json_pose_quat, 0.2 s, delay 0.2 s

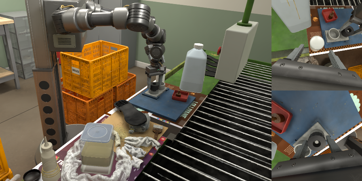R 546 -257 874, 0 0 -100, -92 -38 0, 63. L 602 -48 940, 30 -49 -82, -85 -52 0, 85. Base. Camera 292 -1412 1438, 11 88 -46, 99 -10 5
{"right": {"position": [0.546, -0.257, 0.874], "rotation": [0.002, -0.832, 0.555, 0.000], "gripper": 0.063}, "left": {"position": [0.602, -0.048, 0.940], "rotation": [0.146, 0.832, -0.465, 0.264], "gripper": 0.085}, "base": [0.000, 0.000, 0.000]}

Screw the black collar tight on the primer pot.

{"right": {"position": [0.547, -0.257, 0.874], "rotation": [0.002, -0.831, 0.556, 0.000], "gripper": 0.043}, "left": {"rotation": [0.146, 0.832, -0.465, 0.265]}}
